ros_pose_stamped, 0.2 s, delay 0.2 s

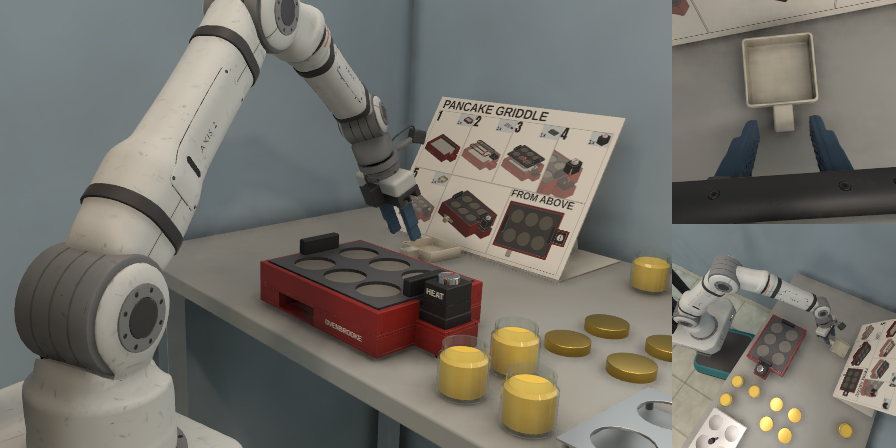R 761 82 59, 41 -15 -90, -33 -94 0, 46. Base. Camera -349 -590 414, 78 58 -26, 60 -80 2
pose: {position: {x: 0.7613, y: 0.0822, z: 0.0595}, orientation: {x: 0.961, y: -0.162, z: 0.222, w: 0.039}}
gripper: {position: 0.0460}
base: {forward: 0.0000, left: 0.0000, turn_left: 0.000}

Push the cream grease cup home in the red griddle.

pose: {position: {x: 0.7705, y: 0.0801, z: 0.0218}, orientation: {x: 0.960, y: -0.162, z: 0.227, w: 0.038}}
